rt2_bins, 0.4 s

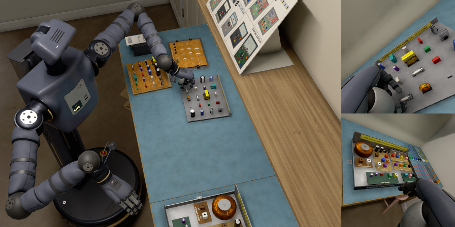R 544 -277 224, 0 0 -100, 100 0 0, 96, tips 15 -12 123, 21 106 124, 4 106 125, -13 107 122, -28 104 102. L 394 463 41, 0 0 -100, -73 -69 0, 7, tips 15 -31 124, 16 -63 126, 7 -43 74, -10 -41 66, -21 -39 59. Base. Camera 1069 -729 1486, -35 53 -77, 87 50 -6

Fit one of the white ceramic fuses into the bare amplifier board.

0 128 128 128 128 128 128 0 128 128 128 128 128 128 128 128 128 128 128 128 128 128 128 127 128 122 128 128 128 236 128 128 128 128 128 128 128 128 128 128 128 128 128 128 128 128 128 128
